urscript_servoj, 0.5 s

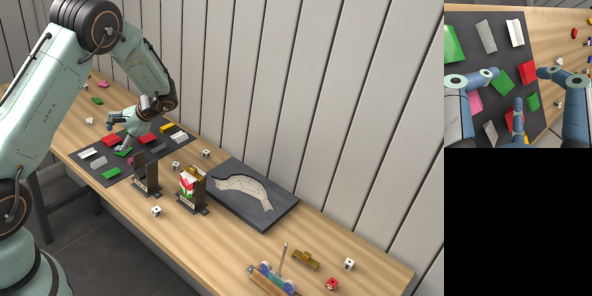R joints -10 33 104 47 53 -74, 422 230 56, -20 58 -79, 70 65 30, 66, tips 0 -41 143, 35 20 143, -35 20 143. Torso joints 275. Base. Camera -158 -640 820, 62 50 -61, 67 -74 8
servoj([-0.1712, 0.5834, 1.8142, 0.8253, 0.9192, -1.2920])
rq_move(137)
set_thumb([0.000, -0.041, 0.143])
set_index([0.035, 0.020, 0.143])
set_middle([-0.035, 0.020, 0.143])
set_torso([0.275])
set_base([0.000, 0.000, 0.0000])

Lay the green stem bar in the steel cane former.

servoj([-0.1702, 0.6429, 1.8113, 0.8587, 0.8800, -1.3464])
rq_move(136)
set_index([0.036, 0.020, 0.143])
set_middle([-0.036, 0.020, 0.143])
set_base([0.000, 0.000, 0.0001])
